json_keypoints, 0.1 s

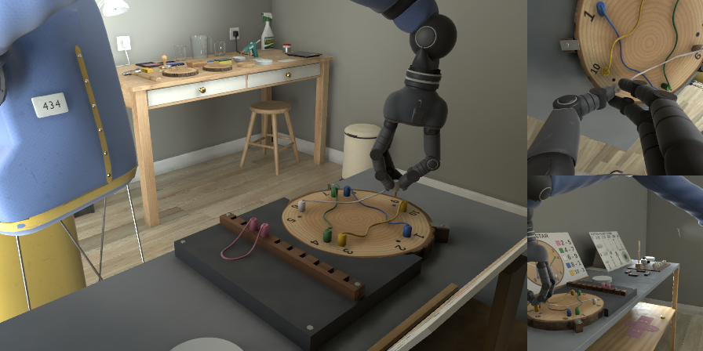R 811 179 53, -10 -7 -99, -98 -17 11, 0, tips 0 -11 175, 15 14 178, -15 -2 174. Camera 958 -666 397, -43 82 -38, 89 46 -1
{"arm": {"points": [823.8, 188.0, 172.5, 821.1, 181.1, 52.3, 801.5, 177.7, 54.6], "thumb": [0.0, -11.5, 174.7], "index": [15.2, 14.3, 178.3], "middle": [-15.2, -2.0, 174.1]}}

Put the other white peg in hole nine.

{"arm": {"points": [824.7, 187.5, 169.3, 820.9, 180.5, 49.1, 801.3, 177.1, 51.6], "thumb": [0.0, 9.5, 163.1], "index": [15.2, -7.2, 168.2], "middle": [-15.2, -13.1, 167.9]}}
